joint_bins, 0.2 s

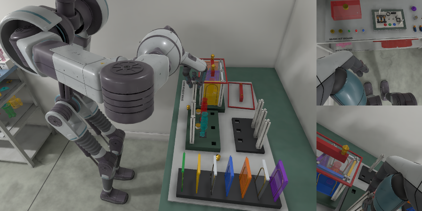R joints 110 36 -102 128 48 -87 102, 593 -16 1054, 2 0 -100, 100 -10 2, 3, tips 21 40 153, 24 72 155, 8 55 79. L joints -13 8 2 138 27 -108 38, 233 135 786, -56 -50 -66, -69 -16 71, 119, tips 21 14 152, 30 -130 154, 6 -130 154. Torso joints 521. Base. Camera 600 -828 1635, -17 74 -65, 98 16 -7

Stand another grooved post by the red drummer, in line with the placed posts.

127 128 128 127 128 129 128 0 128 128 128 128 128 128 128 128 128 128 128 128 128 128 128 128 255 128 128 128 128 128 128 128 128 128 128 128 128 128
